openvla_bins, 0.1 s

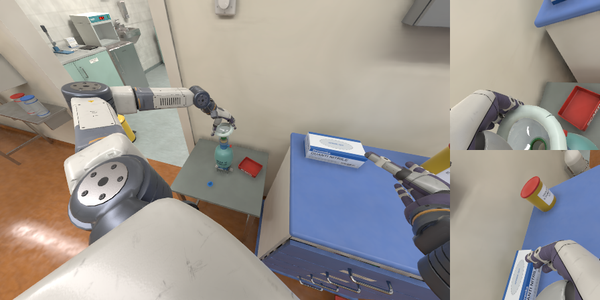R 357 27 321, -5 -60 80, 94 23 24, 96, tips 15 -12 123, 21 106 124, 4 106 125, -13 107 122, -28 104 102. L -7 -98 751, -2 68 73, -88 34 -34, 96, tips 15 13 122, 22 -109 123, 4 -98 126, -13 -98 122, -28 -98 105. Base. Head 46 48. Camera 1531, 0 -67 -74

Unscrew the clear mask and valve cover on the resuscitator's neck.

128 128 128 128 128 128 255 128 128 128 128 128 128 128 128 128 128 128 128 128 128 128 128 128 128 128 110 108 231 128 128 128 128 128 128 128 128 128 128 128 128 128 128 128 128 128 128 128 128
